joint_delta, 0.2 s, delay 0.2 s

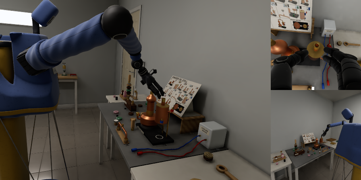R joints 122 48 -120 122 -64 -22 -113, 818 -273 351, 63 -3 -78, 2 -100 6, 47, tips 0 -36 177, 15 34 178, -15 34 178. Torso joints 723. Base. Camera 252 -1334 656, 34 91 -23, 94 -34 7

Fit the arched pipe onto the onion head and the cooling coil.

R505501503502493511502500t500500500i500500500m500500500 B500500500
